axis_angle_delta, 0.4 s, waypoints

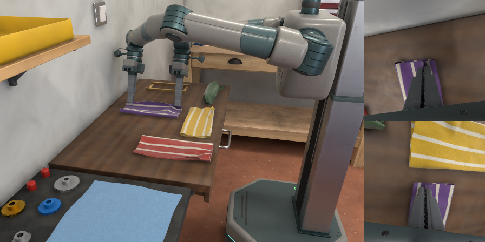R 527 87 841, 0 37 -93, 1 93 37, 2. L 735 90 841, 2 37 -93, -1 -93 -37, 3. Base. Camera 279 1210 1333, 18 -88 -45, -98 -20 1

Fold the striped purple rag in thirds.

right position: 0.0 -0.8 -0.5; rotation: -0.99 -0.11 0.02 1.4; gripper: 1.7
left position: 0.0 -0.9 -0.4; rotation: -0.99 0.11 0.03 1.5; gripper: 0.9
base: 0.0 0.0 0.0
